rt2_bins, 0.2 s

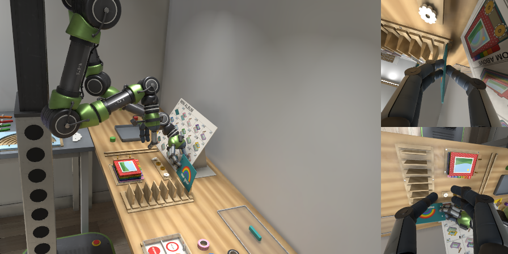R 301 -174 1036, 1 25 -97, -15 96 25, 25, tips 0 -22 146, 12 20 147, -12 21 147. L 480 -136 887, -11 -80 -58, 98 1 -20, 0, tips 0 8 144, 12 -7 146, -12 -8 147. Base. Camera -90 -1306 1629, 42 82 -39, 91 -40 12

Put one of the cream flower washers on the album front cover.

0 128 128 128 128 128 128 204 128 128 128 128 128 128 128 128 128 130 162 143 128 128 128 255 128 128 128 128 128 128 128 128 128 128 128 128
